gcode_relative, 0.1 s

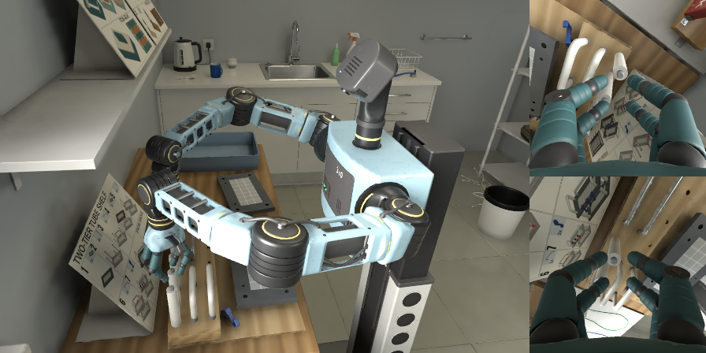R 542 -86 229, 0 -1 -100, -87 -49 0, 22, tips 19 -19 131, 19 19 131, -19 19 131, -19 -19 131. L 543 94 227, 0 0 -100, 88 48 0, 21, tips 19 19 131, 19 -19 131, -19 -19 131, -19 19 131. Base. Camera 447 788 859, -16 -86 -49, -99 17 2

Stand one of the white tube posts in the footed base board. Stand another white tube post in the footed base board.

T1 G91 G1 X0.0 Y0.0 Z0.0 A0.0 B0.0 C0.0 S22.1
T2 G91 G1 X0.0 Y0.0 Z0.0 A0.0 B0.0 C0.0 S21.4
M100 (base) 1.2 2.6 0.0
